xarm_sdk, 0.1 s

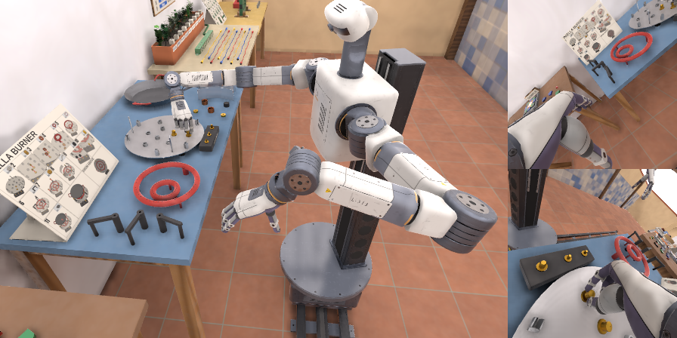R 607 -328 52, 0 0 -100, -27 96 0, 0, tips 7 37 125, 23 57 125, 6 45 68, -10 42 61, -22 41 55. L 420 410 223, 0 0 -100, -94 34 0, 96, tips 15 12 123, 21 -106 124, 4 -106 125, -13 -107 122, -28 -104 102. Base. Camera 489 931 819, -11 -77 -63, -99 14 -1
right.set_servo_cartesian([606.9, -328.3, 51.5, -179.9, 0.1, -164.1])
right.set_gripper_position(0)
right.move_thumb(7.3, 36.9, 124.9)
right.move_index(22.7, 56.8, 124.9)
right.move_middle(6.5, 45.1, 68.4)
right.move_ring(-10.2, 42.1, 61.4)
right.move_little(-22.0, 40.9, 55.4)
left.set_servo_cartesian([420.5, 409.6, 222.6, -179.9, 0.0, -109.9])
left.set_gripper_position(850)
left.move_thumb(15.1, 12.0, 123.1)
left.move_index(21.1, -105.7, 124.2)
left.move_middle(4.0, -106.2, 125.3)
left.move_ring(-12.5, -106.9, 121.5)
left.move_little(-28.1, -104.4, 102.2)
base.move(0.0, 0.0, 0.0)

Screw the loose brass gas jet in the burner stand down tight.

right.set_servo_cartesian([606.9, -327.9, 51.4, -180.0, 0.1, -164.1])
right.move_thumb(16.5, 46.7, 121.7)
right.move_index(18.7, 49.8, 121.9)
right.move_middle(6.5, 45.1, 69.2)
right.move_ring(-10.2, 42.1, 61.8)
right.move_little(-21.0, 40.9, 56.3)
left.set_servo_cartesian([420.2, 409.7, 222.5, -179.9, 0.0, -109.9])
